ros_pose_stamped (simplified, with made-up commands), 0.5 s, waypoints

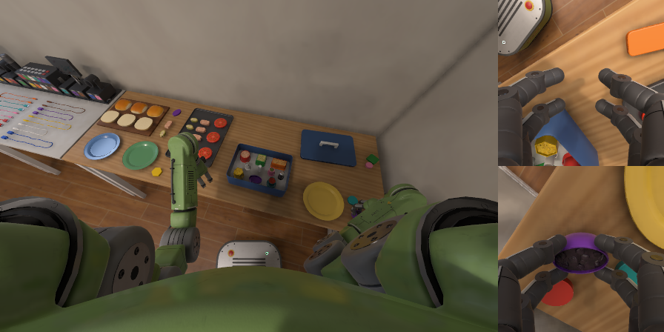R 277 -517 42, 0 0 -100, 88 47 0, 27, tips 19 -21 146, 18 21 146, -18 22 145, -18 -23 146. L 429 217 123, 0 0 -100, 72 69 0, 34, tips 19 25 147, 18 -25 146, -18 -25 147, -18 25 146. Base. Head 0 60. Camera 98 -1 820, 49 0 -87, 0 -100 0
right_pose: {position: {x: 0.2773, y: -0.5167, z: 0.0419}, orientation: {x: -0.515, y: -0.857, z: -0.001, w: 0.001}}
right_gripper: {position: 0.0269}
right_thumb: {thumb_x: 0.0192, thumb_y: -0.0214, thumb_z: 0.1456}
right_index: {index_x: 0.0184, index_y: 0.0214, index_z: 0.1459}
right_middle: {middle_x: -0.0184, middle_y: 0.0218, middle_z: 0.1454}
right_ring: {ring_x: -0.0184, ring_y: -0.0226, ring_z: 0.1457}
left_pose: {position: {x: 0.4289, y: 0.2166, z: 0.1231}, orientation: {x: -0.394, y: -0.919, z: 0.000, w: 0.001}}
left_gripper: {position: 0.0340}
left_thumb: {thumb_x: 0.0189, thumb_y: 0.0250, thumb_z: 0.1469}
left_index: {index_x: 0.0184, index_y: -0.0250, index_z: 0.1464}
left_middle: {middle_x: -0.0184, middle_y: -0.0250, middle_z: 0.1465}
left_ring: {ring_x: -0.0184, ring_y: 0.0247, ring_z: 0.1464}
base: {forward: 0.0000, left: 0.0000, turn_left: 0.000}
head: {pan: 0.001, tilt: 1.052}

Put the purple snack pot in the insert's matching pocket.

right_pose: {position: {x: 0.2934, y: -0.4989, z: 0.0703}, orientation: {x: -0.500, y: -0.866, z: -0.001, w: 0.002}}
right_gripper: {position: 0.0119}
right_thumb: {thumb_x: 0.0189, thumb_y: -0.0153, thumb_z: 0.1438}
right_index: {index_x: 0.0184, index_y: 0.0111, index_z: 0.1431}
right_middle: {middle_x: -0.0184, middle_y: 0.0127, middle_z: 0.1426}
right_ring: {ring_x: -0.0184, ring_y: -0.0125, ring_z: 0.1430}
left_pose: {position: {x: 0.4288, y: 0.2165, z: 0.1231}, orientation: {x: -0.394, y: -0.919, z: 0.000, w: 0.001}}
left_gripper: {position: 0.0342}
left_thumb: {thumb_x: 0.0189, thumb_y: 0.0245, thumb_z: 0.1467}
left_index: {index_x: 0.0184, index_y: -0.0254, index_z: 0.1465}
left_middle: {middle_x: -0.0184, middle_y: -0.0254, middle_z: 0.1466}
left_ring: {ring_x: -0.0184, ring_y: 0.0248, ring_z: 0.1464}
